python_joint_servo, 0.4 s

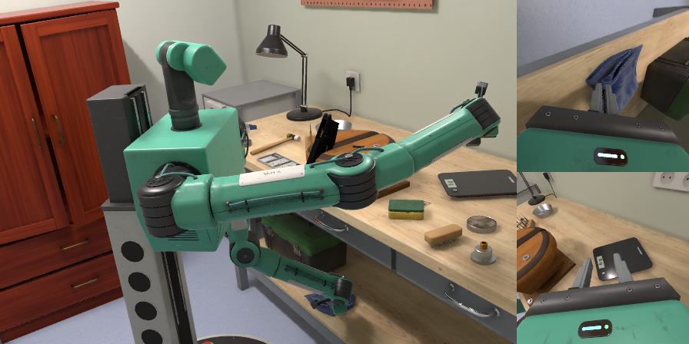R joints 94 -3 -83 39 -47 57 -56, 763 207 1033, 4 86 -50, 100 -5 0, 40. L joints 0 -2 15 60 -45 -70 25, 348 439 291, -21 61 -76, -25 72 65, 5. Torso joints 498. Camera 521 -1220 1536, -22 90 -38, 98 19 -11
right.servo_j([1.647, -0.059, -1.440, 0.683, -0.812, 0.999, -0.979])
right.gripper.move(0.040)
left.servo_j([0.003, -0.036, 0.255, 1.041, -0.794, -1.229, 0.438])
left.gripper.move(0.005)
torso.move(0.498)

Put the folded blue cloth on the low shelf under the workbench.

left.servo_j([0.040, -0.021, 0.257, 0.998, -0.790, -1.223, 0.438])
